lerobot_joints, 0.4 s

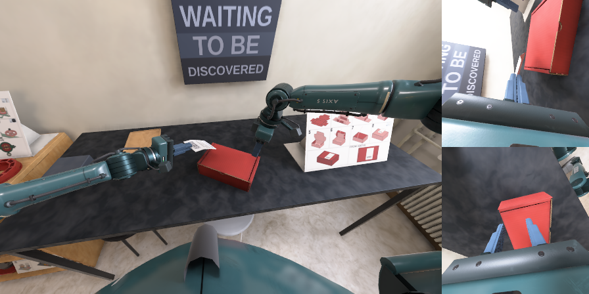R joints 104 41 -111 96 -79 69 -10, 503 -177 142, 7 12 -99, -87 49 0, 44. L joints 63 56 -85 114 19 -11 -37, 518 78 159, 62 -73 -28, -19 21 -96, 0. Torso joints 323. Base. Camera 112 -7 517, 74 -6 -67, -9 -100 0
{"right_j1.pos": 104.2, "right_j2.pos": 41.2, "right_j3.pos": -111.4, "right_j4.pos": 95.8, "right_j5.pos": -79.3, "right_j6.pos": 69.2, "right_j7.pos": -9.6, "right_grip.pos": 40, "left_j1.pos": 63.4, "left_j2.pos": 55.6, "left_j3.pos": -84.9, "left_j4.pos": 113.7, "left_j5.pos": 18.7, "left_j6.pos": -11.3, "left_j7.pos": -36.8, "left_grip.pos": 0, "t1.pos": 322.6, "forward.pos": 0.0, "left.pos": 0.0, "turn_left.pos": 0.0}

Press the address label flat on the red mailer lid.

{"right_j1.pos": 104.1, "right_j2.pos": 41.3, "right_j3.pos": -111.4, "right_j4.pos": 95.7, "right_j5.pos": -79.2, "right_j6.pos": 69.2, "right_j7.pos": -9.8, "right_grip.pos": 40, "left_j1.pos": 44.5, "left_j2.pos": 31.9, "left_j3.pos": -71.9, "left_j4.pos": 118.8, "left_j5.pos": -5.6, "left_j6.pos": -48.2, "left_j7.pos": -28.8, "left_grip.pos": 0, "t1.pos": 323.1, "forward.pos": 0.1, "left.pos": 0.1, "turn_left.pos": 0.0}
